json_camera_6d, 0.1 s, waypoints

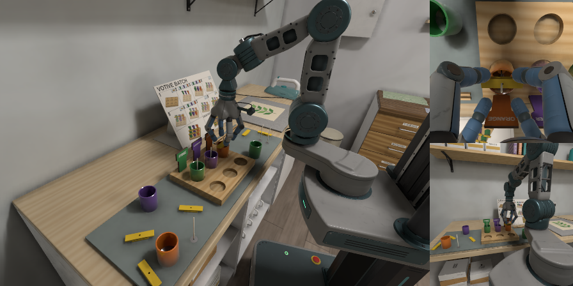R 35 -23 814, -5 85 52, -97 8 -22, 51, tips 0 -35 157, 35 0 157, 0 35 157, -35 0 157. Camera 520, 5 -85 -52
{"arm": {"position": [0.035, -0.023, 0.814], "rotation": [0.223, 0.518, -0.826, -0.974, 0.075, -0.215], "gripper": 0.051, "thumb": [0.000, -0.035, 0.157], "index": [0.035, 0.000, 0.157], "middle": [0.000, 0.035, 0.157], "ring": [-0.035, 0.000, 0.157]}}

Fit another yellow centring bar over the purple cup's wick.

{"arm": {"position": [0.040, -0.042, 0.814], "rotation": [0.216, 0.509, -0.833, -0.975, 0.071, -0.210], "gripper": 0.054, "thumb": [0.000, -0.036, 0.157], "index": [0.037, 0.000, 0.158], "middle": [0.000, 0.037, 0.157], "ring": [-0.037, 0.000, 0.157]}}
